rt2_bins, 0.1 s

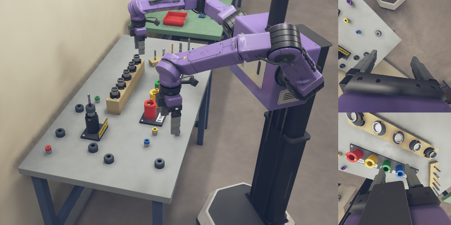R 432 -512 251, -1 1 -100, 1 -100 -1, 56. L 514 157 321, 0 0 -100, 0 100 0, 94. Base. Camera 869 1127 1125, -27 -75 -60, -94 33 1

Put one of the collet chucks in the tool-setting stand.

0 131 112 116 128 128 128 103 128 128 128 128 128 128 0 128 128 128
